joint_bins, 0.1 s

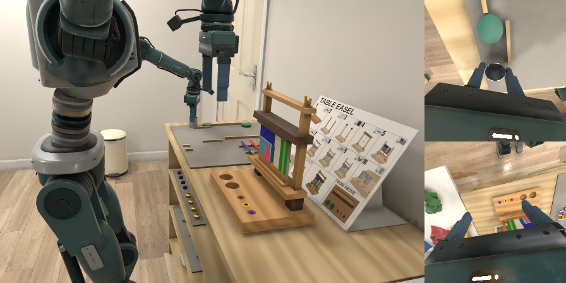R joints -11 125 25 134 122 -74 51, 302 -265 353, 0 0 -100, 0 100 0, 110. L joints 61 63 -85 49 -86 66 -38, 445 590 52, -1 0 -100, -38 -93 0, 44. Torso joints 482. Base. Camera 107 -951 483, 26 91 -33, 96 -26 4

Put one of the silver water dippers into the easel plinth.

128 128 128 128 128 128 128 255 128 128 128 128 128 128 128 9 128 128 128 128
